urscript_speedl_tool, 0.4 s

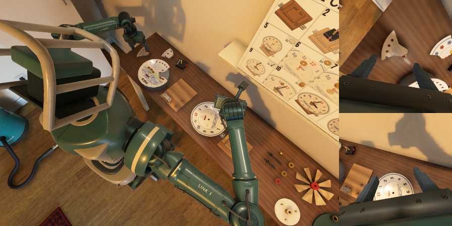R 211 701 337, 19 77 61, 96 0 -29, 83. L -234 835 759, 14 99 3, 95 -12 -29, 87. Base. Camera 906, -6 93 37, 100 6 0

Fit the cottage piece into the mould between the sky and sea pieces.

speedl(in_tool([0.000, 0.000, 0.000, 0.00, 0.00, 0.00]), a=5) # right
rq_move(63) # right
speedl(in_tool([0.001, -0.005, 0.029, -0.01, 0.01, -0.07]), a=5) # left
rq_move(54) # left
set_base([0.000, 0.000, 0.000])
